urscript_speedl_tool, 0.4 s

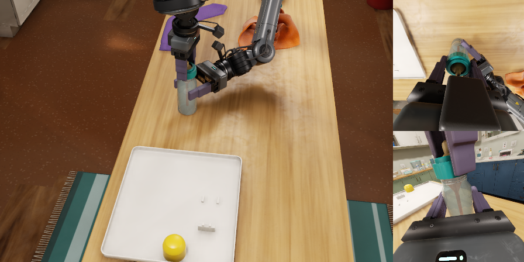R -29 862 1056, -79 0 -61, -61 0 79, 58. L -26 795 1060, 0 100 0, 34 0 94, 56. Camera 947, 0 70 71, 100 0 0

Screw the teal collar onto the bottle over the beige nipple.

speedl(in_tool([0.000, 0.000, 0.000, 0.00, 0.00, 0.00]), a=5) # right
rq_move(114) # right
speedl(in_tool([0.000, 0.000, 0.020, 0.00, 0.00, 0.00]), a=5) # left
rq_move(117) # left
